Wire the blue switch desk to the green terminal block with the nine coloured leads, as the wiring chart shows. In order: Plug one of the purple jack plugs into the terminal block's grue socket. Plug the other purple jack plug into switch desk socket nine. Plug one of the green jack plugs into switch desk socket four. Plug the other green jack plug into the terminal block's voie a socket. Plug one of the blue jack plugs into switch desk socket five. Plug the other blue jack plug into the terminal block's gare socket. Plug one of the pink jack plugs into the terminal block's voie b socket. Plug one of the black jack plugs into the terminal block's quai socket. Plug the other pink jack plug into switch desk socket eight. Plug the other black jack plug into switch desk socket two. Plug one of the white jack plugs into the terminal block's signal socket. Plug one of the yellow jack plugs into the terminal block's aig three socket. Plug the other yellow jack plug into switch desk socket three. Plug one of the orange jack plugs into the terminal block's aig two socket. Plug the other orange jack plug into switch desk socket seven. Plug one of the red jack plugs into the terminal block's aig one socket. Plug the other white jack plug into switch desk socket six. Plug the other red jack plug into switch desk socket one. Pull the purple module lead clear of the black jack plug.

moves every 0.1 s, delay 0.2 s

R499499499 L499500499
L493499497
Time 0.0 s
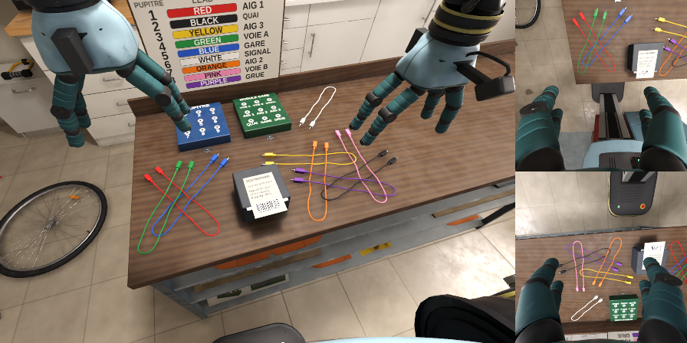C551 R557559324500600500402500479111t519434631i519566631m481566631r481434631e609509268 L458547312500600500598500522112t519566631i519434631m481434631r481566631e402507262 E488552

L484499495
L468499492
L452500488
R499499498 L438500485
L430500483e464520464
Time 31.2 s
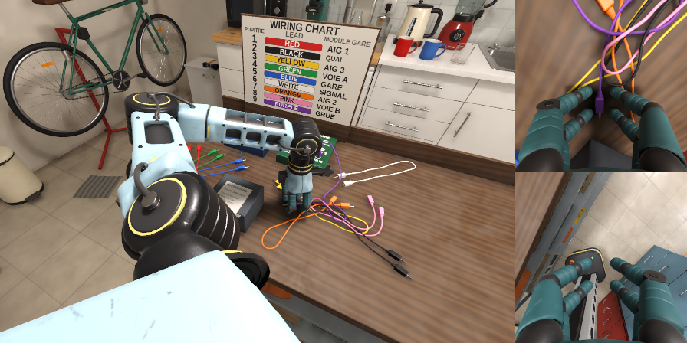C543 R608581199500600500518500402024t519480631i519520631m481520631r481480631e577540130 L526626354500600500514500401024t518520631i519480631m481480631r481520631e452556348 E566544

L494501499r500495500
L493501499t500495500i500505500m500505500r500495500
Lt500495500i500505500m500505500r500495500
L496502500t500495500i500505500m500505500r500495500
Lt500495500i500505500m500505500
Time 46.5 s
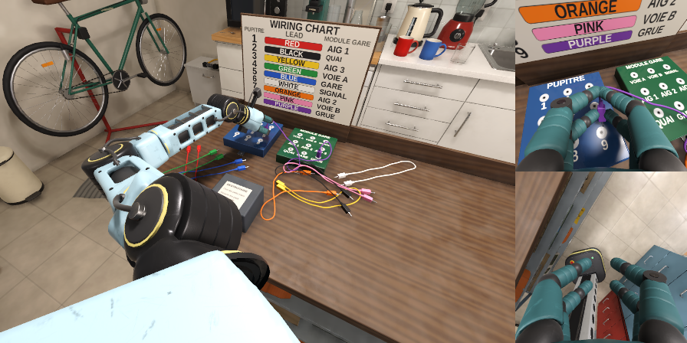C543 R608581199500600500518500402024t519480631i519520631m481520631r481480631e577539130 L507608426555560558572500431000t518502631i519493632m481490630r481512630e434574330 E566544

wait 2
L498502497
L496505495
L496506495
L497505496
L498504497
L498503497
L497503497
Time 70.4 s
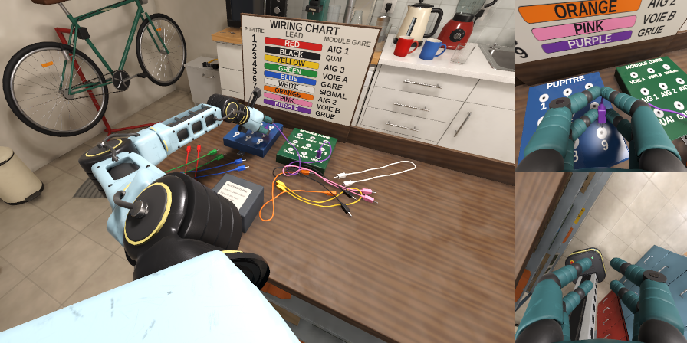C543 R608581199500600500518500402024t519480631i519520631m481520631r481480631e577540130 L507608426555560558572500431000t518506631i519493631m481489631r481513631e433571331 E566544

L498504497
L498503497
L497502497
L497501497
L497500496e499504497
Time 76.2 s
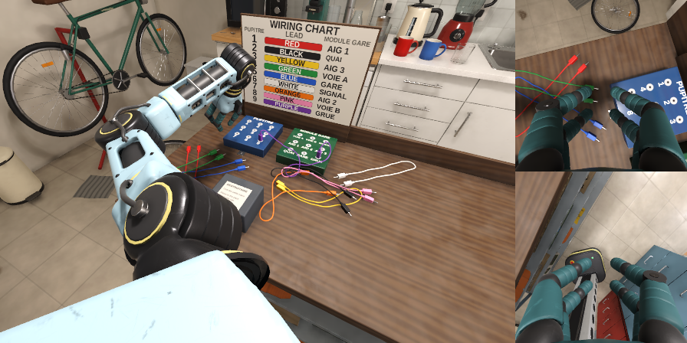C543 R608581199500600500518500402024t519480631i519520631m481520631r481480631e577540130 L470597413469592525562499579024t518520631i519480631m481480631r481520631e440563340 E566544

L476507496496454487500e504497503
L478510495499454487500e497497498
L479513494500454487500e493499495
L482517494502455487500e490505492
L485521494504456487500e488513489
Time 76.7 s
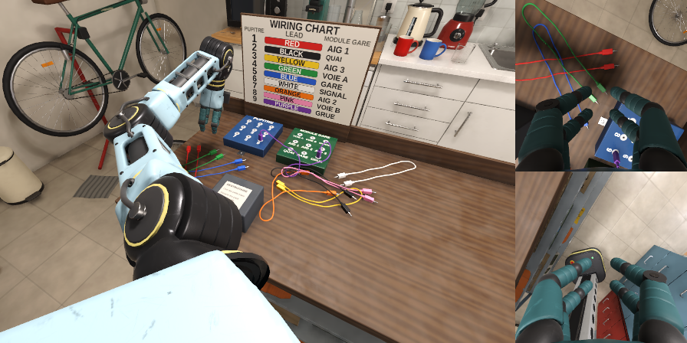C543 R608581199500600500518500402024t519480631i519520631m481520631r481480631e577540130 L461600412480598500497499600024t518520631i519480631m481480631r481520631e444561342 E566544

L489524494505459488500
L492526494505465490500
L495526495504476494500
L496525497502487497500
L498518498
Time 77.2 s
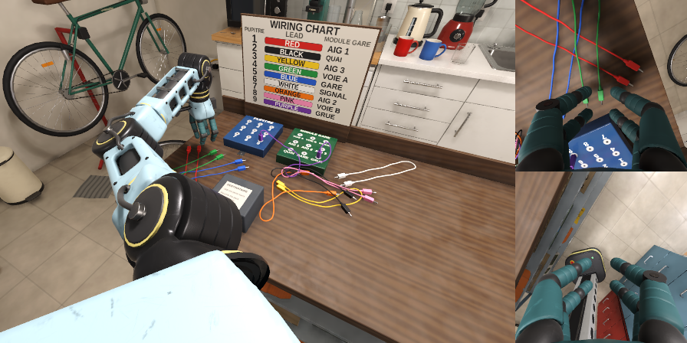C543 R608581199500600500518500402024t519480631i519520631m481520631r481480631e577540130 L456610410498600499442500581024t518520631i519480631m481480631r481520631e439566338 E566544

L499510499
hold
hold
hold
L499507498
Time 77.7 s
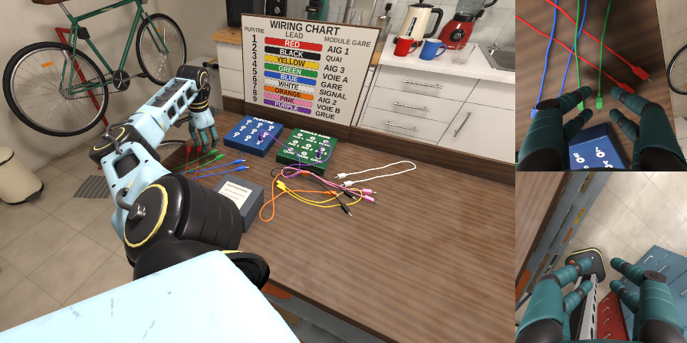C543 R608581199500600500519500402024t519480631i519520631m481520631r481480631e577540130 L455616410499600499436500577024t518520631i519480631m481480631r481520631e437568336 E566544

L499515497e500508497
L499521497
L499521498
L499519498
L500515498
L500511498
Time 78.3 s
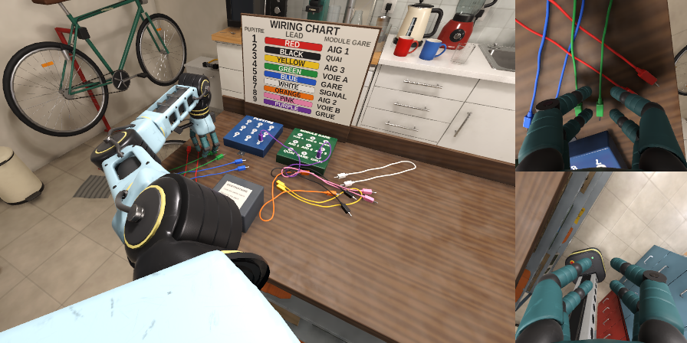C543 R608581199500600500518500402024t519480631i519520631m481520631r481480631e577540130 L455622409499600499436500577024t518520631i519480631m481480631r481520631e438570335 E566544

L499507499
L499505499
hold
hold
L499503500t500496500i500504500m500504500r500495500
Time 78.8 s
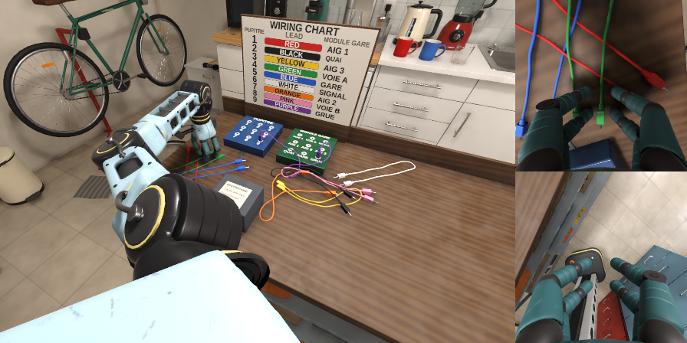C543 R608581199500600500518500402024t519480631i519520631m481520631r481480631e577540131 L455626410499600500436499577025t518521631i519480631m481481631r481520631e438571336 E566544

L499501500
L499500500t500501500i500504500
L499500499500500499500t500501500i500504500m500504500r500495500
Li500504500m500504500r500495500
Li500504500m500504500r500495500
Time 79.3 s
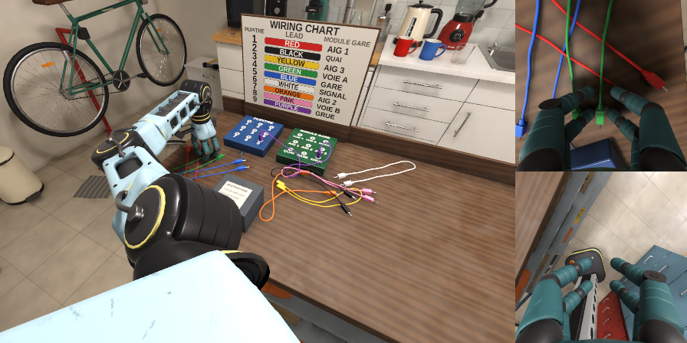C543 R608581199500600500518500402024t519480631i519520631m481520631r481480631e577540130 L455626409499600500436499577021t518520631i519483631m481484631r481516631e438571335 E566544

L499501499i500504500m500504500r500495500
L499502499i500504500m500499500r500501500
Li500504501r500501500
L499503499i500504501
Li500505500
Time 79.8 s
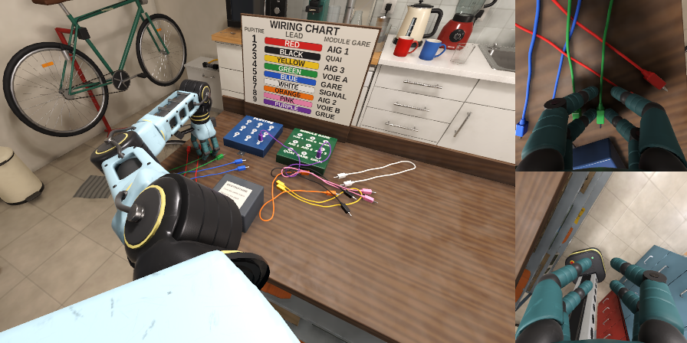C543 R608581199500600500518500402024t519480631i519520631m481520631r481480631e577540130 L455626409500600500436500577016t519521631i519489631m481486631r481512632e437571335 E566544

Li500506500
Li500506500
L498502500501500499500i500506500
L498501500t500498499i500504498m500504499r500495498
L498497500t500490497i500514492m500516494r500483493
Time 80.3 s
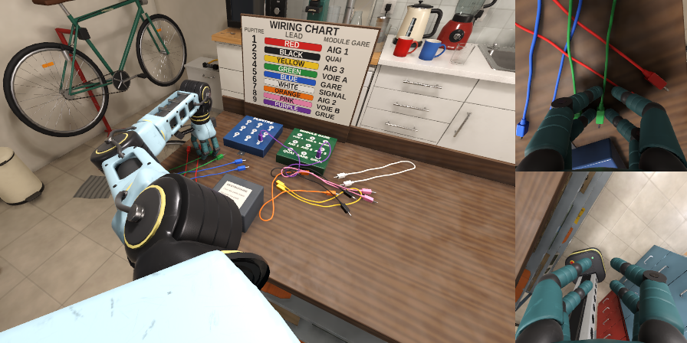C543 R608581199500600500518500402024t519480631i519520631m481520631r481480631e577540131 L455626409499600500436500577010t519522631i519495631m481485631r481513631e437571335 E566544

L499485500500501499500t500481493i500524483m500528486r500472485
L500471501498504501500t500477490i500529477m500535478r500465477e503492505
L501456506496514505500t500479490i500528477m500534477r500465476e511481515
L502448511494526510500i500527478m500534477e520473523
L504447517494536513500
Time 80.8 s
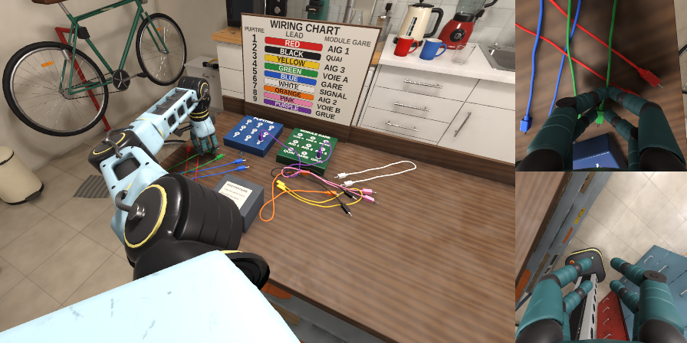C543 R608581199500600500518500402024t519480631i519520631m481520631r481480631e577539130 L455622409500600500437500578000t519515629i519503628m481488630r481510631e437570334 E566544

L507451521494542516500
L510458524496545517500
L512463527498546518500
L514469529500546519500
L516473530503546519500
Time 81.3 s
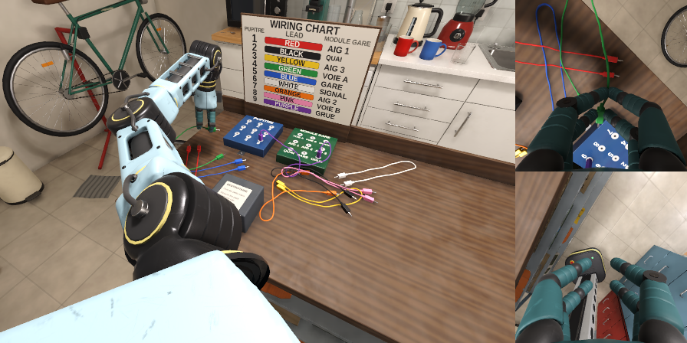C543 R608581199500600500518500402024t519480631i519520631m481520631r481480631e577539130 L457602416482598497481499598000t519515629i519504628m481489630r481510630e447557345 E566544

L518479531505546518500
L518482531508546517500
L519486531510546516500
L520489531512547514500
L521493531513547512500e485511492
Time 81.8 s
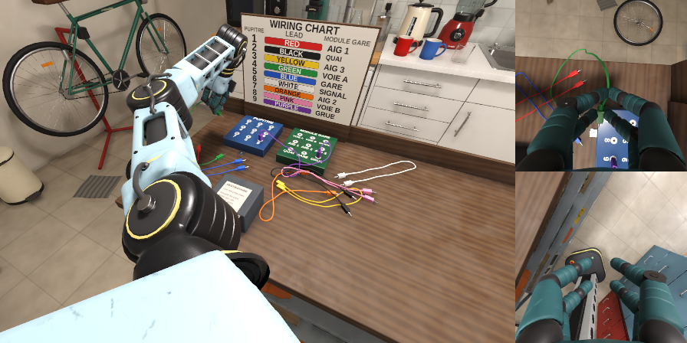C543 R607581199500600500518500402024t519480631i519520631m481520631r481480631e577539130 L463591430462590520546500589000t519514629i519504628m481489630r481510630e455552349 E566544

L523496531515547510500i500526479e482515490
L525500530517546508500
L527506528518546506500
L530516520518545504500
L531525511517542502500
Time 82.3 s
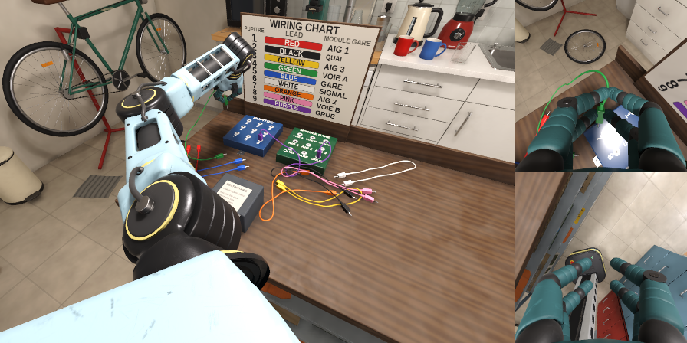C543 R607580199500600500518500402024t519480631i519520631m481520631r481480631e577539130 L472588445474577559591500541000t519514629i519504627m481489630r481510630e449555346 E566544

L528533501513533500500
L522538494509523499500e487511489
L514536493e494509494
L508529494502507499500
L503519497
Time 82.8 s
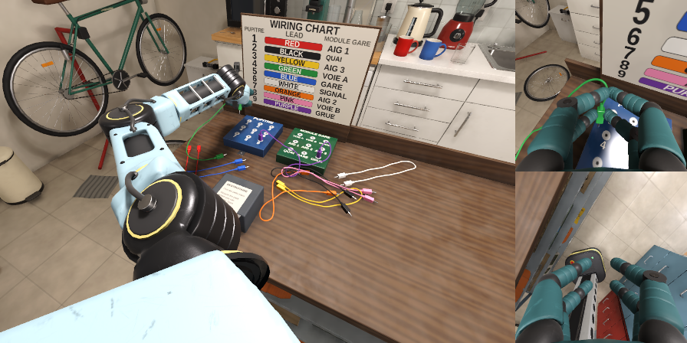C543 R608581199500600500518500402024t519480631i519520631m481520631r481480631e577539130 L485599450508562578599501489000t519514629i519504627m481489630r481510630e442560341 E566544

L500510498
L499504498
L499501498500500499500
hold
L500499499
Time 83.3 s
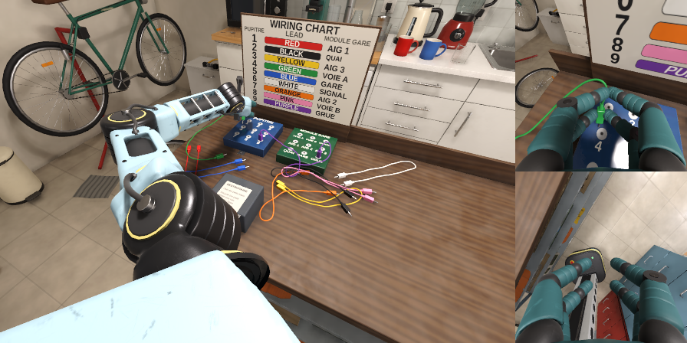C543 R608580199500600500518500402024t519480631i519520631m481520631r481480631e577539130 L487607449513560579599500483000t519514629i519504627m481489630r481510630e441561341 E566544

hold
hold
hold
L502500496
L504502494
L504503494
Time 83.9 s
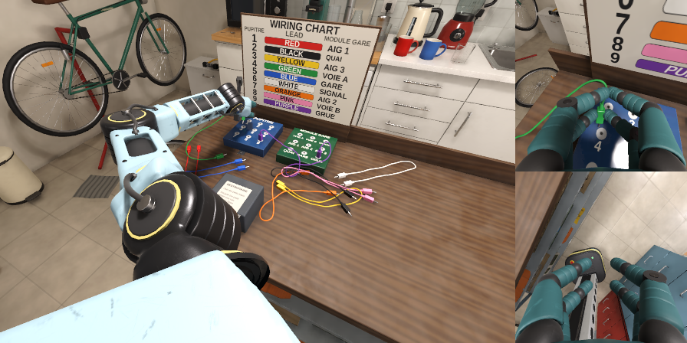C543 R608580199500600500518500402024t519480631i519520631m481520631r481480631e577539130 L487607449514560579599500483000t519514629i519504627m481489630r481510630e441561341 E566544

L502504495
L500504496
L499503497
L498503496
L498503495
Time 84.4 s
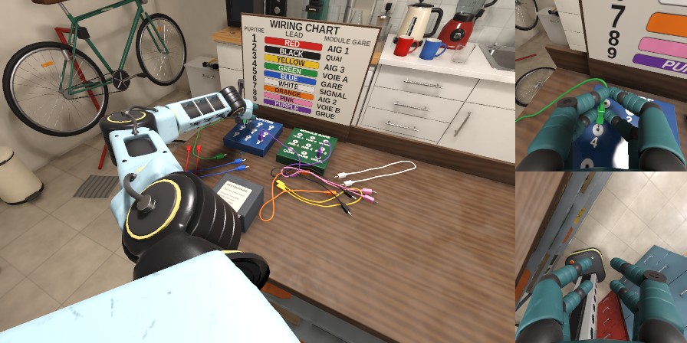C543 R608581199500600500518500402024t519480631i519520631m481520631r481480631e577539130 L488609448514560579599500483000t519514629i519504627m481489630r481510630e441562340 E566544

L497503493
L496502492
L494502490
L494503489
L496502491
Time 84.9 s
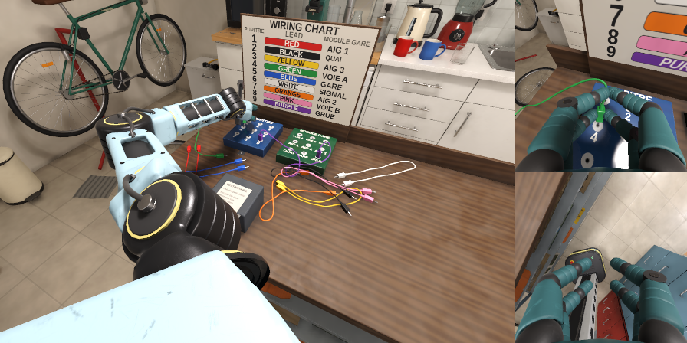C543 R608581199500600500518500402024t519480631i519520631m481520631r481480631e577540130 L488609446514560579599500483000t519514629i519504627m481489630r481510630e440562340 E566544

L497504491
L498505495
L498506498
hold
hold
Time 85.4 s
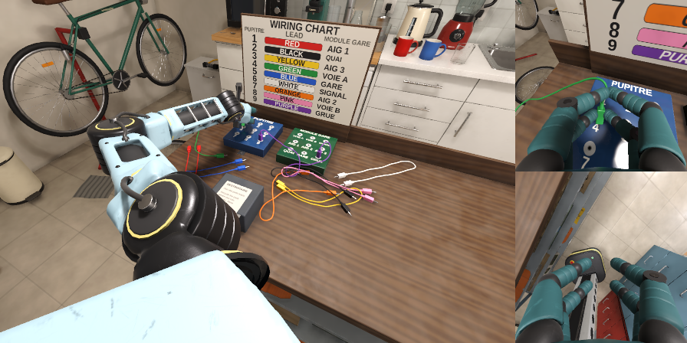C543 R608581199500600500518500402024t519480631i519520631m481520631r481480631e577539130 L487610443514560579599500483000t519514629i519504627m481489630r481510631e437563337 E566544

Lm500534478
hold
hold
hold
L499498499
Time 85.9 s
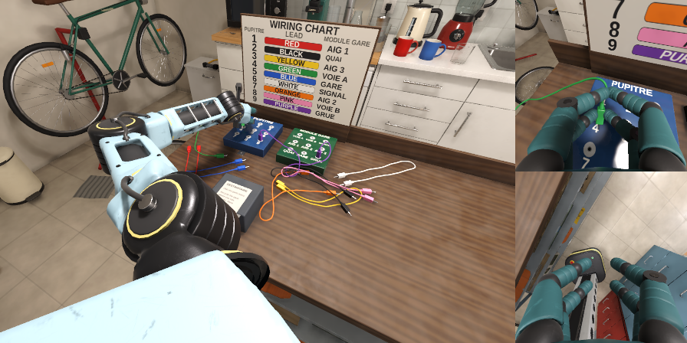C543 R608581199500600500518500402024t519480631i519520631m481520631r481480631e577540131 L487610443514560579599500483000t519514629i519504627m481489630r481510631e437563338 E566544

L500491499
L500485501
L501480503e501499501
L501480507e504499503
L502485510
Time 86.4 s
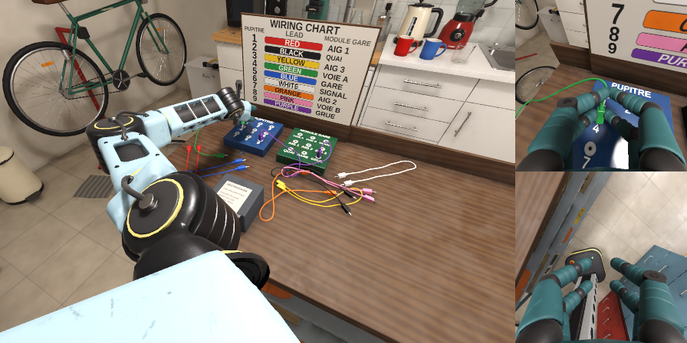C543 R608580199500600500518500402024t519480631i519520631m481520631r481480631e577539130 L487607443514560579599500483000t519514629i519504627m481489630r481510631e437563337 E566544

L503499512
L503512512
L502514508
L501510503
hold
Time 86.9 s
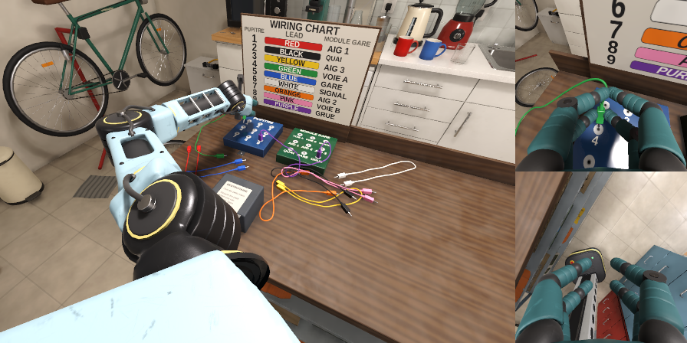C543 R608581199500600500518500402024t519480631i519520631m481520631r481480631e577539130 L488605448514560579599500483000t519514629i519504627m481489630r481510631e440561340 E566544

hold
hold
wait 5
L498500497
L498501496
L498502496
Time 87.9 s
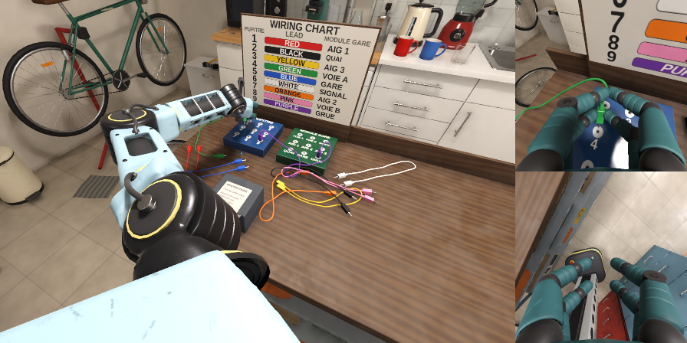C543 R608581199500600500518500402024t519480631i519520631m481520631r481480631e577539130 L488608448514560579599500483000t519514629i519504627m481489630r481510631e441561341 E566544

L498502496
L499503497
L499503497
L499503496
L498502495
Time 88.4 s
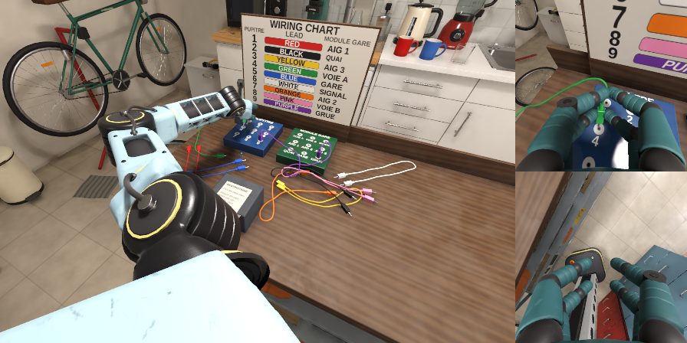C543 R608581199500600500518500402024t519480631i519520631m481520631r481480631e577539130 L488609447514560579599500483000t519514629i519504627m481489630r481510631e441561340 E566544

L498501494
L497500492
L495500491
L494501490
L495502490
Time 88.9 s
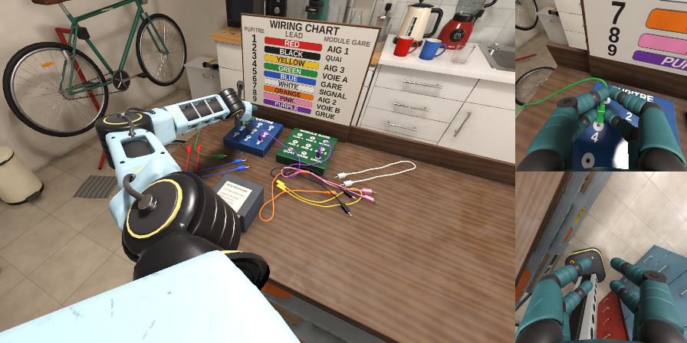C543 R608581199500600500518500402024t519480631i519520631m481520631r481480631e577540130 L488609446514560579599500483000t519514629i519504627m481489630r481510631e439562339 E566544

L497503491
L498505494
L498506497r500465476
L497506498
L498504499
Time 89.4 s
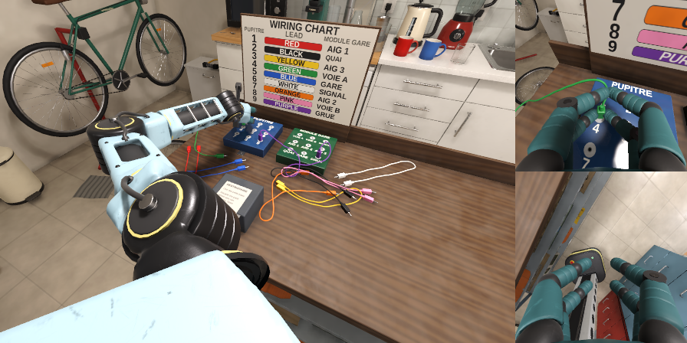C543 R608581199500600500518500402024t519480631i519520631m481520631r481480631e577540130 L487609443514559579599499483000t519514629i519504627m481489630r481510631e437563337 E566544

hold
hold
hold
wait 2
L498506499
L497509498e500504499
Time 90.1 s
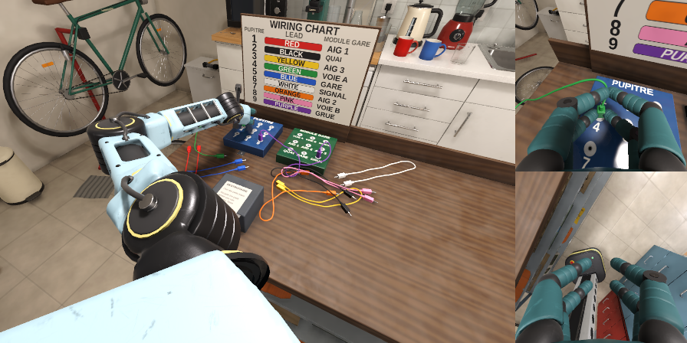C543 R608581199500600500518500402024t519480631i519520631m481520631r481480631e577540130 L487610443514560579599499483000t519514629i519504627m481489630r481510631e437563337 E566544

L497511499
L497512501
L498512502
L498512503
L499510504
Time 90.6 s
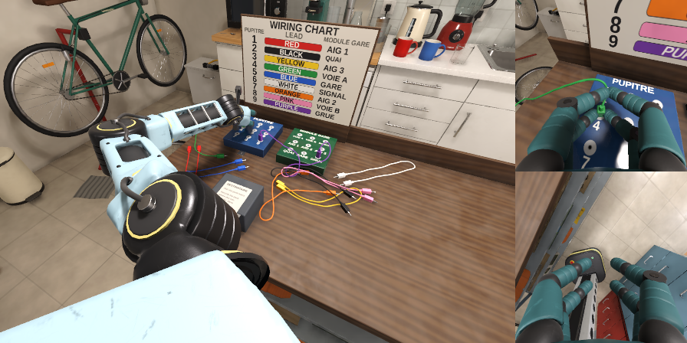C543 R608581199500600500519500402024t519480631i519520631m481520631r481480631e577540131 L486612443514559579599499483000t519514629i519504627m481489630r481510631e437564338 E566544

L498511504
hold
hold
hold
L499505502t500483492i500522482m500531480r500468479
L499501500t500492497i500505494m500516491r500483491
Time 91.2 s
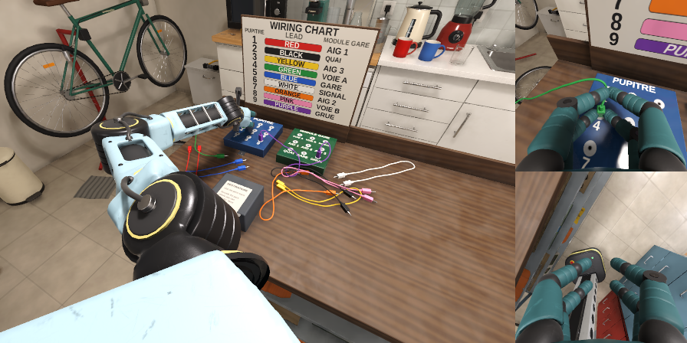C543 R608581199500600500518500402024t519480631i519520631m481520631r481480631e577540132 L487613444514559579599499483000t519514629i519504627m481489630r481510631e438564339 E566544

L499500500t500502501i500484502m500498499r500502499
L499498498t500506503i500477504m500491501r500510501
L498493491t500507503i500475504m500491501r500511501
L496484481500499500500i500478503m500492501
L491475471497494501500i500483502m500497500r500503500
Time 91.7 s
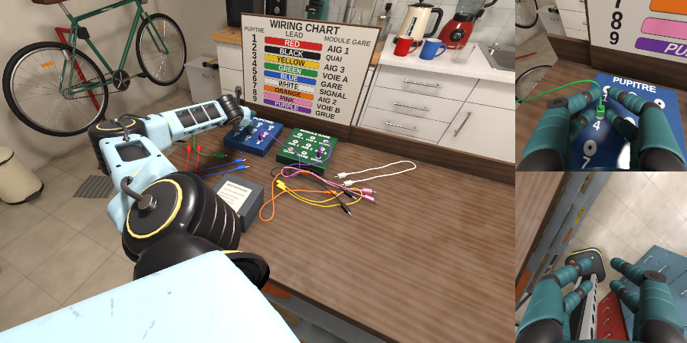C543 R608581199500600500519500402024t519480631i519520631m481520631r481480631e577539130 L486612442514560579599500483006t519516630i519494628m481485630r481513630e437563337 E566544

L487469464494488501500i500495501e484504483
L485471465488477500500i500503500m500501500e495500495
L484478471483468499500i500506500e508496509
L483485477480461497500i500505500e519490521
L482489481478459496500e524490524
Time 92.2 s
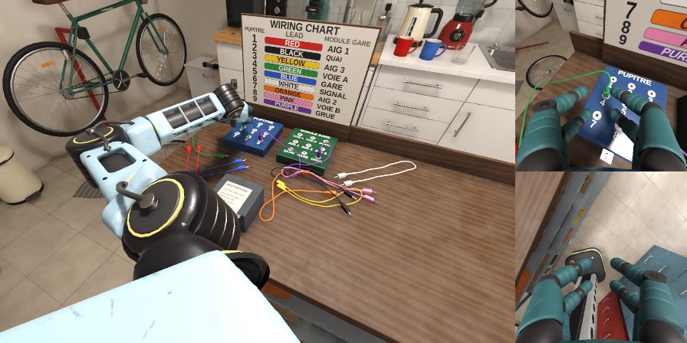C543 R608580199500600500518500402024t519480631i519520631m481520631r481480631e577539130 L482603430501567574600499500029t519521631i519475631m481479631r481521631e432565331 E566544

L481492482478458493500e525491523
L480494482479457491500
L479497481481457488500
L479500480482457486500
L478503480484457484500
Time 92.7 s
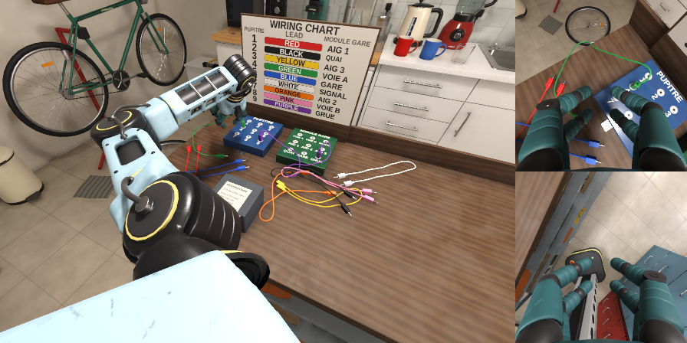C543 R608581199500600500518500402024t519480631i519520631m481520631r481480631e577540130 L473600422473587542583499556025t519521632i519479631m481480631r481521631e439562339 E566544

L478507479486457482500e503504501
L479513479489458481500e497510496
L480518479492459480500e491516491
L483523482494463481500e488517487
L487526485496469484500e489519486
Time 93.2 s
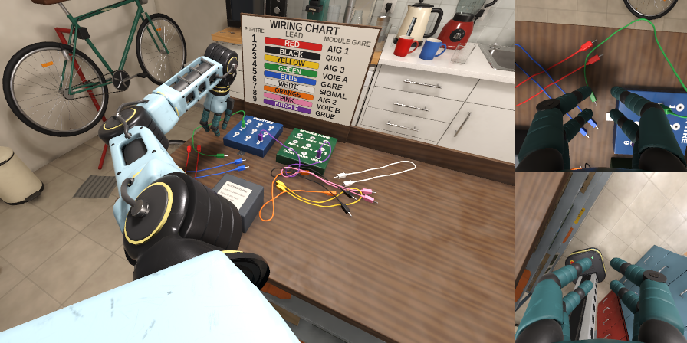C543 R608581199500600500518500402024t519480631i519520631m481520631r481480631e577540130 L465603413482598508534499594025t519521632i519479631m481480631r481521631e442561341 E566544

L492527489498479489500
L495525493
L498518496
L499510498500499499500
hold
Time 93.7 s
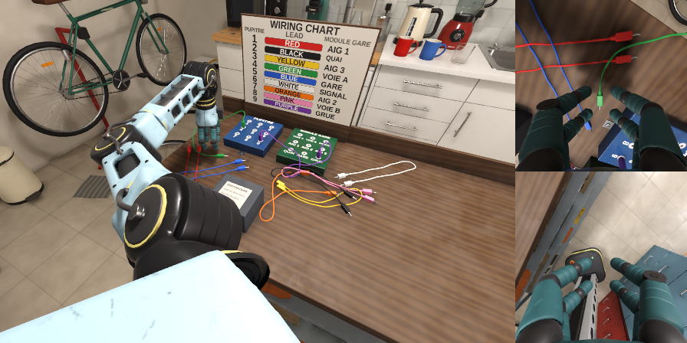C543 R608581199500600500518500402024t519480631i519520631m481520631r481480631e577540130 L461614408499600500500500600025t519521632i519479631m481480631r481521631e438568336 E566544

hold
hold
L499506499
L499514499
L499519498
L499519498
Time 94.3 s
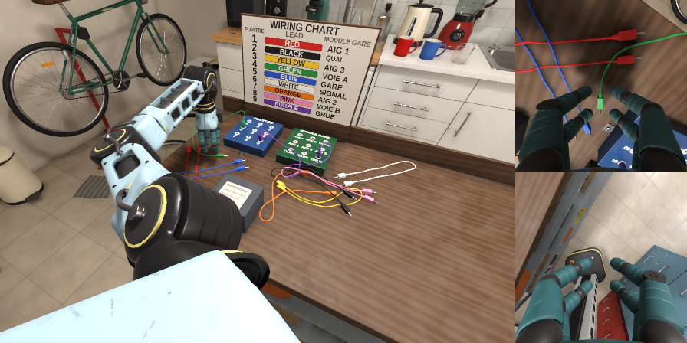C543 R608581199500600500518500402024t519480631i519520631m481520631r481480631e577540130 L461617408500600500499500600025t519521632i519479631m481480631r481521631e438569336 E566544

L500517498
L500514499t500494500i500506500m500505500r500495500e501505499
L500509499e502507499
L499505499t500494500i500506500m500505500r500495500e501505499
L499502499t500494500i500506500m500505500r500495500e500502499
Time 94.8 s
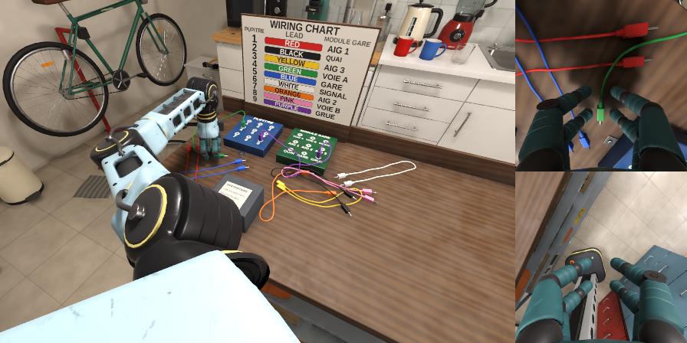C543 R608581199500600500518500402024t519480631i519520631m481520631r481480631e577540130 L461625408500600500499500600023t519519632i519480631m481481631r481520631e438570335 E566544

Lt500494500i500506500m500505500r500495500
L499501499500499500500t500494500i500506500m500505500r500495500
Lt500494500i500506500m500501500r500497500
Lt500494500i500506500r500500499
L499502499t500493499i500506499m500500499
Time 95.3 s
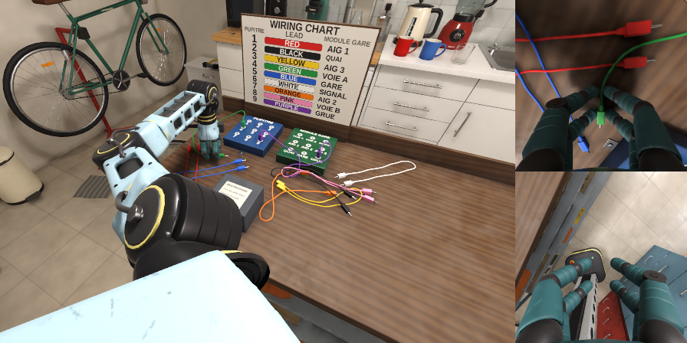C543 R608581199500600500518500402024t519480631i519520631m481520631r481480631e577539130 L461626408500600500499500600006t519511632i519489631m481487631r481513631e438571335 E566544

L499503499t500492499i500507499
L499504499t500492496i500510495m500508497r500492497
Lt500483491i500524487m500523490r500478490
Lt500475484i500536475m500534480r500467480
L499504498500500499500t500472482i500538472m500535476r500465477
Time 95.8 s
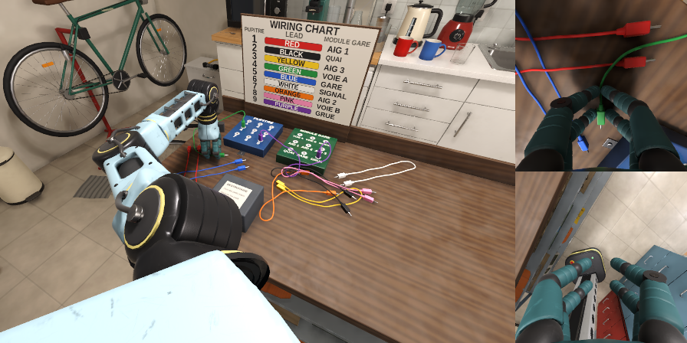C543 R608581199500600500518500402024t519480631i519520631m481520631r481480631e577540131 L461625408499600500499500600000t519507633i519491633m481487631r481513631e438571336 E566544

L499503498500500498500
L499500499t500475484i500535474m500534477
L499497499
L500486499
L502472499500501502500
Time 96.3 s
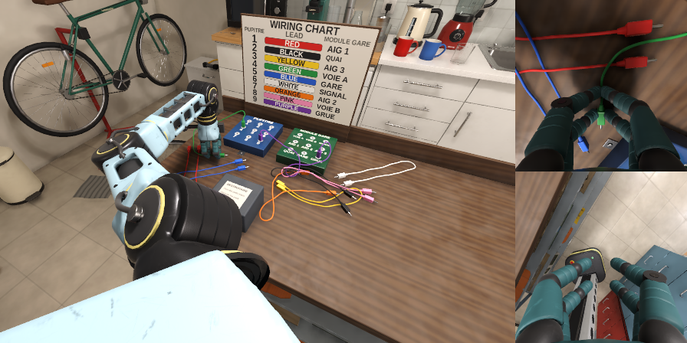C543 R608581199500600500518500402024t519480631i519520631m481520631r481480631e577540130 L461626408500600501499499600000t519505631i519495631m481490630r481511630e438571335 E566544

L507453499500508505500e504487508
L514439499500515509500
L525434499501522512500
L537436498502527515500
L548445496504532517500
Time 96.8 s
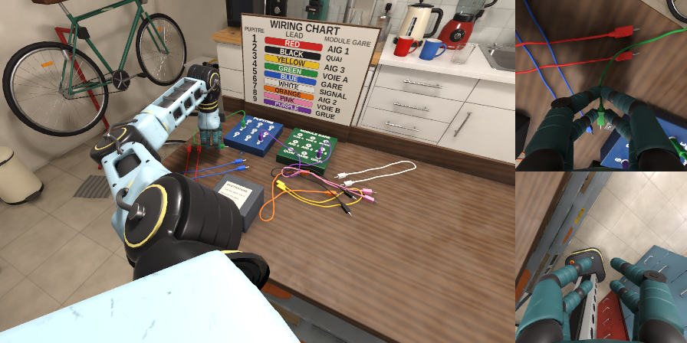C543 R608581199500600500518500402024t519480631i519520631m481520631r481480631e577539130 L463613408496600501506499600000t519504631i519495631m481490630r481511630e438568337 E566544

L556455495506534517500
L562467494508536517500
L564477496510536516500
L565486501512537515500
L564492508513537514500
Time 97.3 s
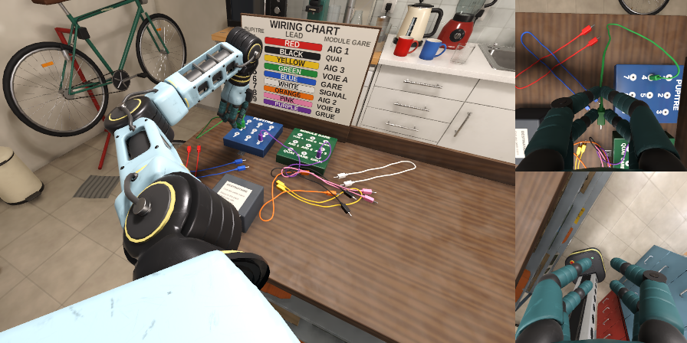C543 R608581199500600500518500402024t519480631i519520631m481520631r481480631e577540130 L482591407476596514549499587000t519504631i519495631m481490630r481511630e446557344 E566544

L561497517515537512500
L557499527516537510500
L551501537518537508500
L546501544519537506500
L542504549519536504500
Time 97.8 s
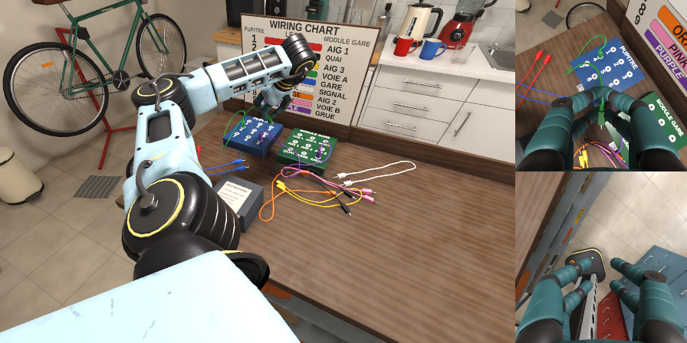C543 R607581199500600500518500402024t519480631i519520631m481520631r481480631e577540130 L509587413473584546587501550000t519504631i519495631m481490630r481511630e457551350 E566544

L540507550518534502500
L541517542517531500500
L542527530515527499500
L534536514511520498500
L524540502507513498500
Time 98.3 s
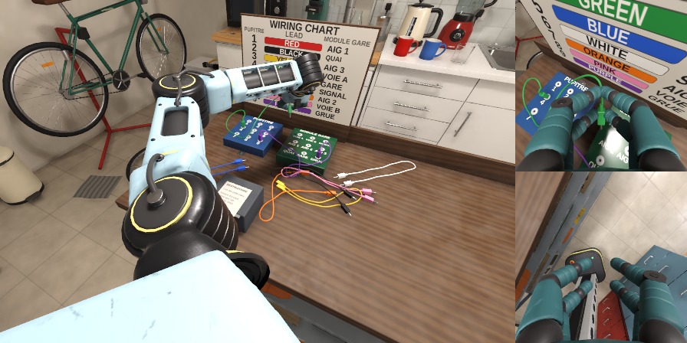C543 R607581199500600500518500402024t519480631i519520631m481520631r481480631e577540130 L526589432495570571600501506000t519504631i519495631m481490630r481511630e465550352 E566544

L513535497e509503502
L504528497e508502502
L500517498e505501502
L499509499e503501501
L499503499e501500501
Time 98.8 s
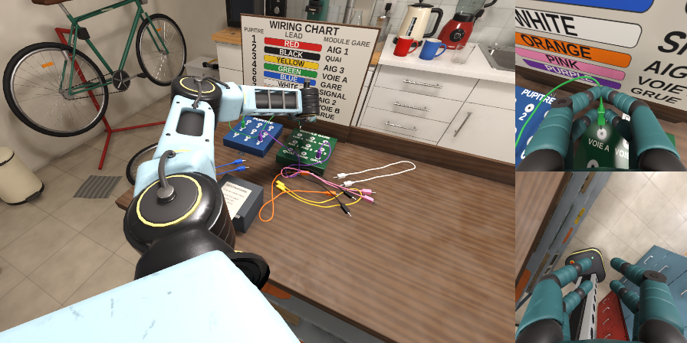C543 R607581199500600500519500402024t519480631i519520631m481520631r481480631e576540130 L539604437513560579599501484000t519504631i519495631m481490630r481511630e470552353 E566544

Le502500500
hold
hold
L499500498
L499501497
L499502497
